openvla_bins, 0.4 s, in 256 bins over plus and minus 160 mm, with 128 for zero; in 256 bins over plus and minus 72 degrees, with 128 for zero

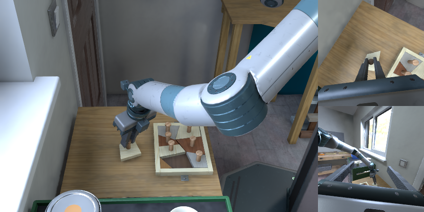R 193 -465 1133, -45 61 -66, -89 -24 39, 128. L -101 114 1141, -23 58 78, 75 -40 53, 20. Camera 858, 3 -78 -63

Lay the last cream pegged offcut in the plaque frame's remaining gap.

128 128 128 128 128 128 255 129 100 105 128 128 128 21
